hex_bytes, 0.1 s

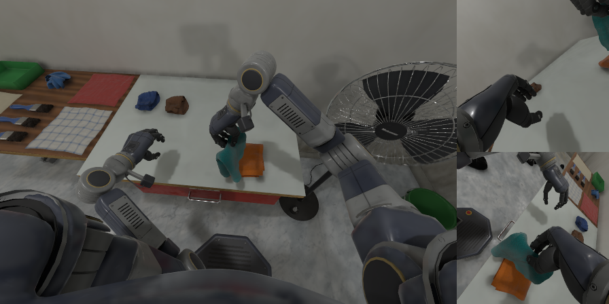R 5 430 310, 28 96 -2, -96 28 8, 4, tips 16 40 123, 21 60 126, 3 58 126, -13 53 121, -28 54 109. L -246 493 341, 11 87 49, -20 50 -84, 36, tips 15 -21 124, 21 -72 126, 4 -72 125, -12 -73 122, -27 -75 110. Base. Head 5 57. Camera 1432, 0 84 54, 100 0 0

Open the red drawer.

800800800800800800FFF8008008008008008008008008008008008008008008007FC8067FC800800800A0C8008008008008008008008008008008008008008008006B77EC800800800
